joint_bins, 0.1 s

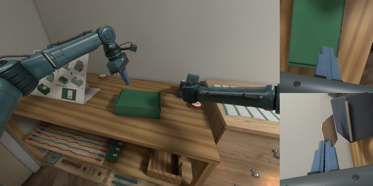R joints 101 17 -117 80 21 -63 18, 711 -98 150, 96 -13 -25, -24 5 -97, 0. L joints 99 41 -81 75 105 -89 127, 565 201 188, 12 -33 -94, -99 -3 -11, 0. Torso joints 263. Base. Head 15 33. Camera 115 23 432, 82 21 -54, 25 -97 0

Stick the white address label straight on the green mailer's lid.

128 123 128 134 126 123 132 1 127 124 128 108 129 124 116 1 129 128 128 128 128 128
